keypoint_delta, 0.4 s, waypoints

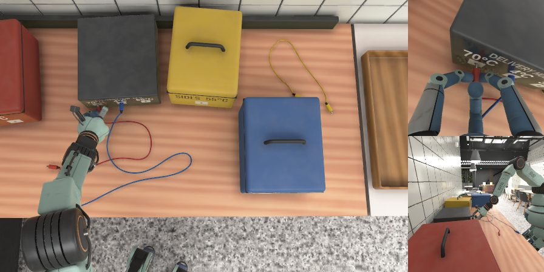R -331 1151 291, 0 71 70, 100 6 -7, 15, tips 0 -14 139, 7 9 146, 18 -11 96. Base. Camera 1192, 1 98 18, 100 -2 0

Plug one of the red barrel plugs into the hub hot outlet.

R499500501515501499486499501t500510495i494486494m500500500 B500500500
